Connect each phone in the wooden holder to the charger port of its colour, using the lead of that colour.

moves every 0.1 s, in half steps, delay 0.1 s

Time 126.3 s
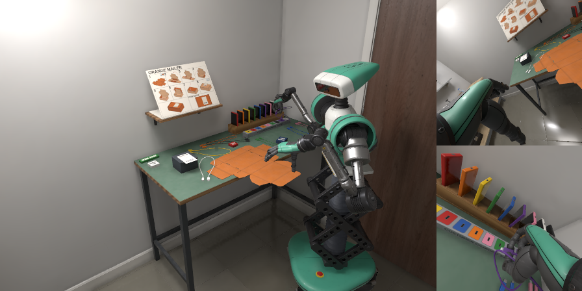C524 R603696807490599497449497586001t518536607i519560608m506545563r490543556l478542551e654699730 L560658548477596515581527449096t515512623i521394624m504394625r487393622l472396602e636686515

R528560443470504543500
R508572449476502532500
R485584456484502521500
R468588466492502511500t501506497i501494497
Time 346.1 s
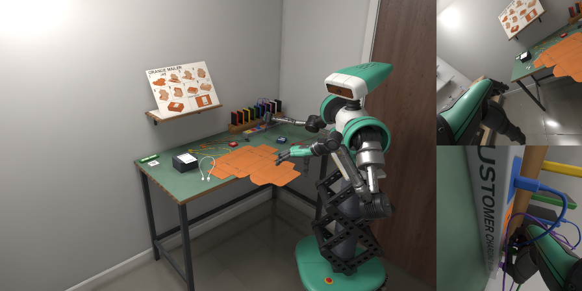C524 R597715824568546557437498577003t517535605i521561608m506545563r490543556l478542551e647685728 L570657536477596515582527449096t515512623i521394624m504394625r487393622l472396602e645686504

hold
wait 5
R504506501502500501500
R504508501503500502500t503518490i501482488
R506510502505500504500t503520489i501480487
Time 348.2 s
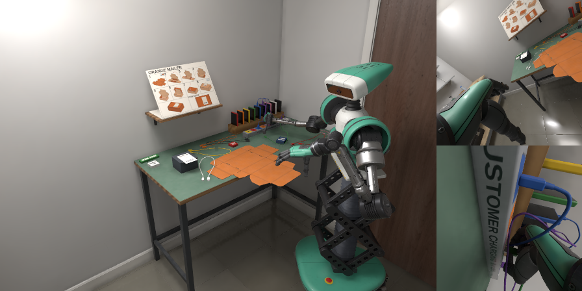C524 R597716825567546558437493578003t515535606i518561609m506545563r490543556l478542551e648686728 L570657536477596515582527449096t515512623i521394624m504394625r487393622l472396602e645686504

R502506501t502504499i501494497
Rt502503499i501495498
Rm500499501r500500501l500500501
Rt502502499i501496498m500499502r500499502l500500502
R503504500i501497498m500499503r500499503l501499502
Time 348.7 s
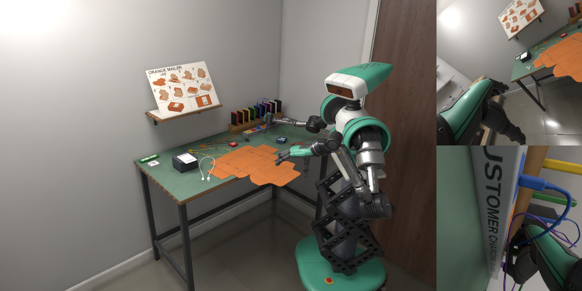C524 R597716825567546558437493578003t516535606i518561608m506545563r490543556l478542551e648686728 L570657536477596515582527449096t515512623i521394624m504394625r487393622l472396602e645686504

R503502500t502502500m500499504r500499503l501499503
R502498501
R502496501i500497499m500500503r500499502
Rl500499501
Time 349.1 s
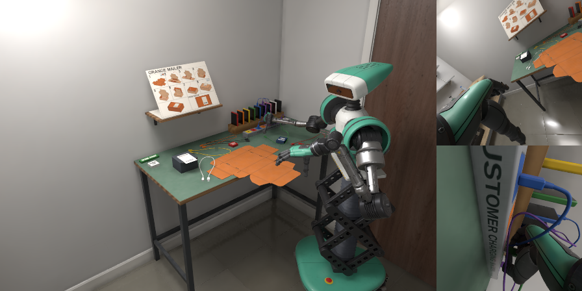C524 R597715825568546558438494578003t517534606i518561608m506544567r490542560l479540554e648686728 L570657536477596515582527449096t515512623i521394624m504394625r487393622l472396602e645686504

Rt500502499r500499501l500499501
Rm500500501r500500501
hold
Rt501503499
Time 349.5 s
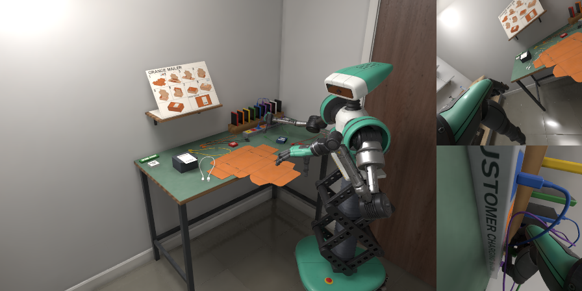C524 R597715825568546558438494578004t517534606i518561608m506544569r490541561l478539555e648686728 L570657536477596515582527449096t515512623i521394624m504394625r487393622l472396602e645686504

R500502500t501504498i501496498m500500499r500500499
R500504500i501495498m500500498r500500498l500501499
R500508500m500500497l501501498
R500510503t501505498r500501498
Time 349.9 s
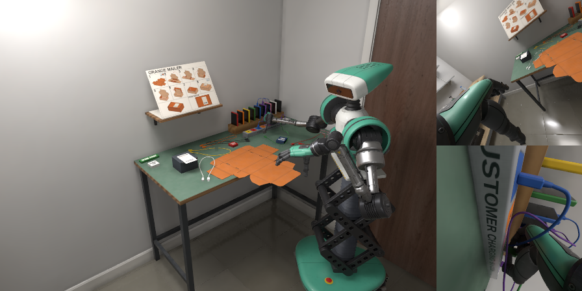C524 R597715825568545558438493578003t517534606i518561608m506544568r490541560l478540555e648686728 L570657536477596515582527449096t515512623i521394624m504394625r487393622l472396602e645686504

R500514503i501494498m500501497r500501498l500501498
R502516501t501506498i501493497r500501498l500501498
Rt501507498m500501498r499501498
Rt502508497i502492496r499501498
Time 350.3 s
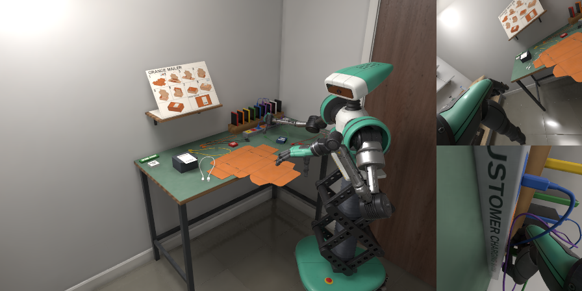C524 R597717825567545558437493578003t516534606i518561608m506545564r490542558l478541552e647686728 L570657536477596515582527449096t515512623i521394624m504394625r487393622l472396602e645686504

Rt502509497i502491496m500500499
Rt502509496l500500499
hold
Rt502507497i501492496
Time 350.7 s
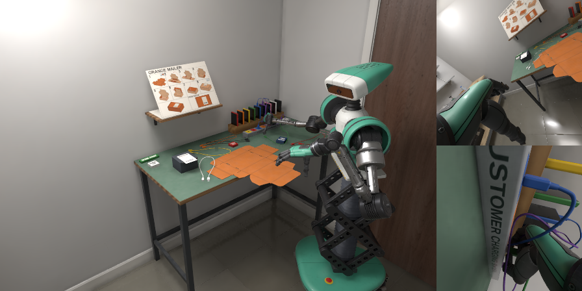C524 R597717825567545558437493578003t516535606i519561608m506545563r490543556l478541551e647686728 L570657536477596515582527449096t515512623i521394624m504394625r487393622l472396602e645686504

Rt502505498i501494497
R502506501t501504499i500495498
Rt501503499i500496498l500500501
Rt501502500i500497499m500500502r500499501l501500502
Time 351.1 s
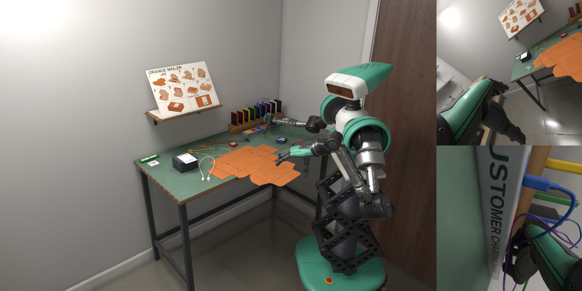C524 R597717825567546558437493578003t516534606i518561608m506545563r490543556l478541551e647686728 L570657536477596515582527449096t515512623i521394624m504394625r487393622l472396602e645686504

Rm500499503r500499503l501499502
R502504504t501502500i500498499m500499504r500499503l501499503
Rm500499504r500499503
Rt501501500r500499503l500499503
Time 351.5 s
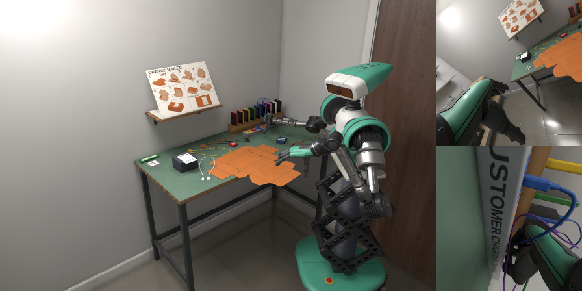C524 R597717825567546558437493578003t516534606i518561608m506544567r490542559l478540554e647686728 L570657536477596515582527449096t515512623i521394624m504394625r487393622l472396602e645686504

R502504501i500498500m500500503r500499503
hold
Rm500500502l501500501
Rm500500502r500500501l501500501
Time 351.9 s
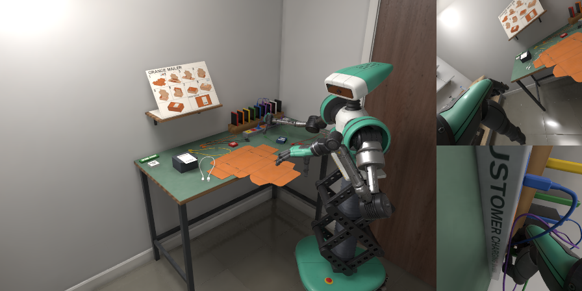C524 R597717825567546558437494578004t516533607i518561608m506543570r490541562l478539556e647686728 L570657536477596515582527449096t515512623i521394624m504394625r487393622l472396602e645686504

R502500501
R502496501i500499499r500500501
R502492501l500500501
R500490500
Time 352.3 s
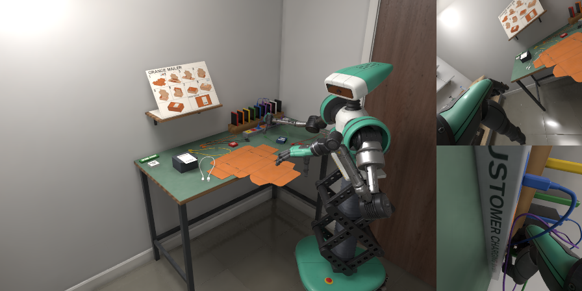C524 R597716825567546558437494578004t517533607i518561608m506543571r490541563l479539557e648686728 L570657536477596515582527449096t515512623i521394624m504394625r487393622l472396602e645686504

R500492500
hold
Rm500500501
hold
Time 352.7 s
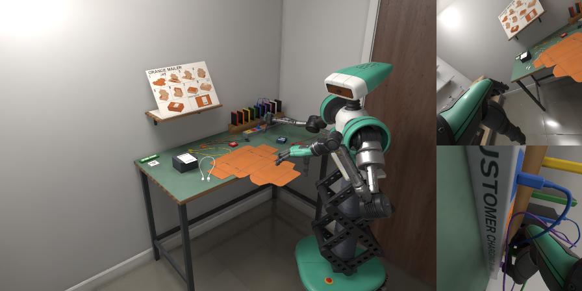C524 R597715825568546558437494578004t517533607i518561608m506543571r490541564l478539558e648685728 L570657536477596515582527449096t515512623i521394624m504394625r487393622l472396602e645686504

R500498500t501502499i501497499
R500496500t501504499i501496499m500501498r500500499l501500499
R500494500t501504498m500500497r500500497l501501498
R500490500m500500497
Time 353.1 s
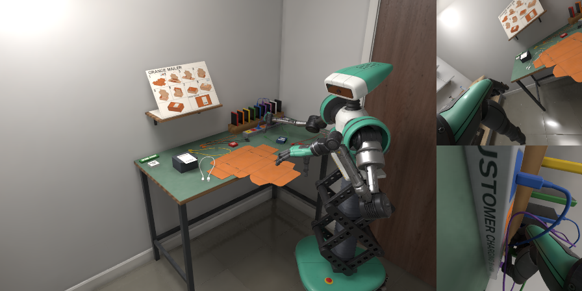C524 R597715825568545558438494578003t518534607i518561608m506544571r490541563l479539557e648685728 L570657536477596515582527449096t515512623i521394624m504394625r487393622l472396602e645686504

R500488500m500500497r500500497l500500498
R500490500r500501498l500500498
Rm500501498
hold
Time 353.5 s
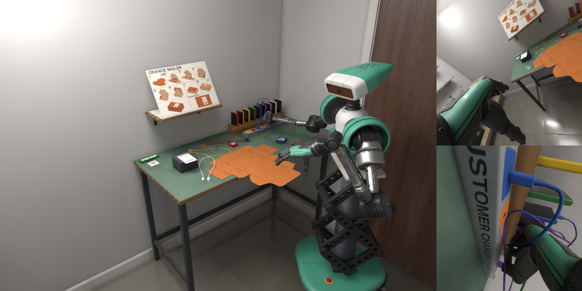C524 R597713825568546558437494578003t518534606i518561608m506544567r490541560l479540555e648685729 L570657536477596515582527449096t515512623i521394624m504394625r487393622l472396602e645686504

hold
R506480492
R515462484
R528452473494500508500
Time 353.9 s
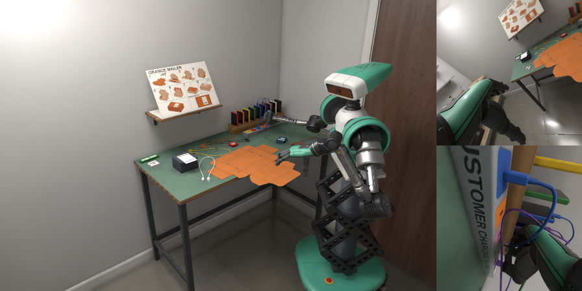C524 R598709824567545558437494578004t518534606i518561608m506544567r490542560l479540554e651685729 L570657536477596515582527449096t515512623i521394624m504394625r487393622l472396602e645686504

R540456463487500518500i500496498r500500499l500501499
R558468453477502530500t500505498i500495498m500500499
R575482447470502540500m500500498r500501498l500501498
R586490445464502545500t500506497i501494497m500500497r500501498
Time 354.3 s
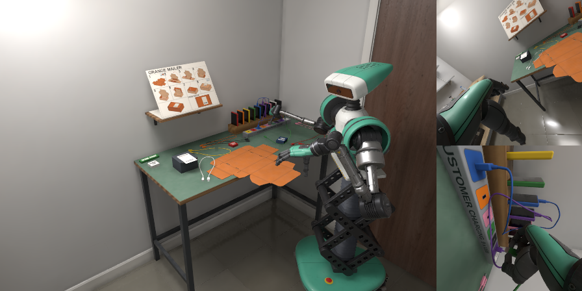C524 R609703814556566550439492579003t518534606i518561608m506544566r490542558l478541553e666690725 L570657536477596515582527449096t515512623i521394624m504394625r487393622l472396602e645686504

R590494443461504548500r500501498l500501498
R590496443460504550500t500507497i501494497e545540444
R590498443460504550500m500501499
R589498445461502548500t501507497r500501499
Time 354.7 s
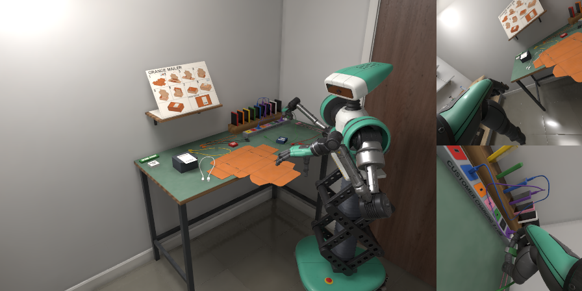C524 R627703801528592527443493582003t517534606i518560608m506545563r490543557l478542551e676699713 L570657536477596515582527449096t515512623i521394624m504394625r487393622l472396602e645686504

R589500445460502550500
R589502442460502550500
R589504442460502550500
R585508444460502550500
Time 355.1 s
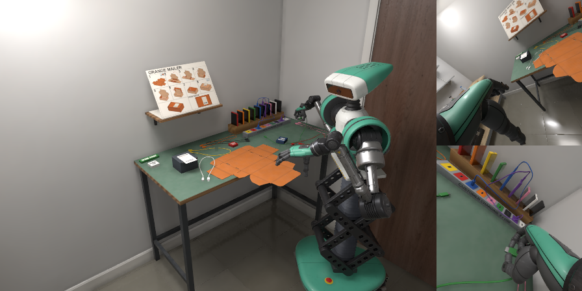C524 R644703788493600501445495584003t518534606i518560608m506545563r490543556l478542551e677705703 L570657536477596515582527449096t515512623i521394624m504394625r487393622l472396602e645686504

R575516447462502547500e510510473
R546540449471502536500e520512460
R514564455479502524500e507518448
R482580461489500512500t501505498
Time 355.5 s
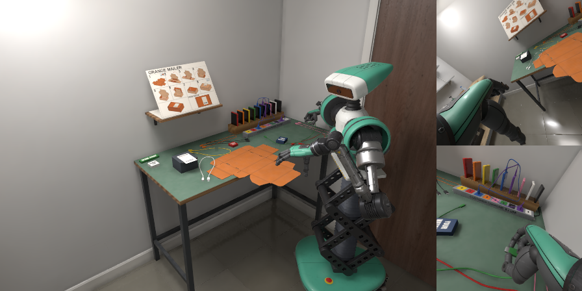C524 R653710777467592481447499585003t518534606i518560608m506545563r490543556l478542551e679708695 L570657536477596515582527449096t515512623i521394624m504394625r487393622l472396602e645686504

R461584468495500504500t500503499i500496499
R461572476i500497499m500499502r500499501l501499501
R469554482t500503499r500499502l501499502
R481534488m500499503
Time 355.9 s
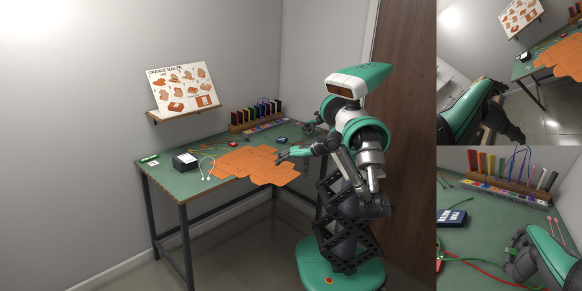C524 R646725771465591479447500585003t517534606i518561608m506545564r490543557l478541552e675712685 L570657536477596515582527449096t515512623i521394624m504394625r487393622l472396602e645686504

R488520493i501497498r500499502
R494508495
Rl500499501
hold
